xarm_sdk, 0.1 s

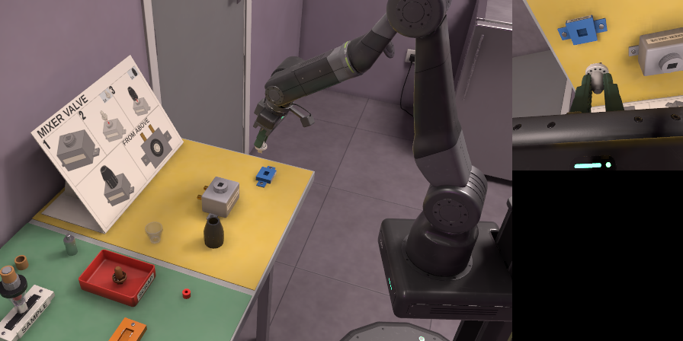R 484 -275 140, 29 -15 -94, 45 89 0, 15. Camera 495 892 965, 0 -78 -62, -100 -2 2
arm.set_servo_cartesian([483.9, -275.4, 139.5, -180.0, 19.2, 153.4])
arm.set_gripper_position(113)

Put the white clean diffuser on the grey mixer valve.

arm.set_servo_cartesian([519.1, -239.2, 149.5, -180.0, 19.2, 153.5])
arm.set_gripper_position(0)
